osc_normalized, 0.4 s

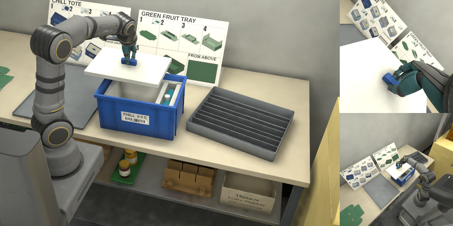R 486 -85 1111, -10 3 -99, 99 4 -10, 10, tips 14 29 104, 20 52 103, 3 51 102. Base. Camera -684 -558 1885, 75 19 -63, 27 -96 2

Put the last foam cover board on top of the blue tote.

[-0.109, -0.230, -0.078, 0.008, 0.016, -0.002, 1.00, 0.000, 0.000, 0.000, 0.000, 0.000, 0.000, 0.000, 0.000, 0.000, 0.000, 0.000, 0.000]
